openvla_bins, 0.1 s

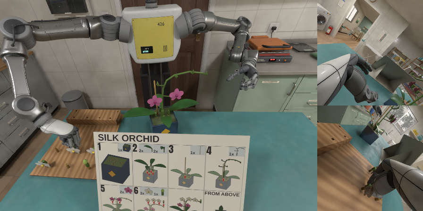R -363 176 674, 5 88 48, 99 0 -11, 0, tips 17 40 135, 17 63 135, 7 47 71, -11 44 63. L 357 -109 728, -86 50 -13, -43 -55 71, 61, tips 12 -12 134, 25 -90 135, 6 -89 135, -11 -44 71. Base. Camera 593, -5 -77 -63

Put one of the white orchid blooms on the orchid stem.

128 126 126 128 128 128 1 128 128 128 128 128 128 128 128 128 128 128 128 128 128 128 128 128 128 151 128 128 128 128 128 128 128 128 128 128 128 128 128 128 128
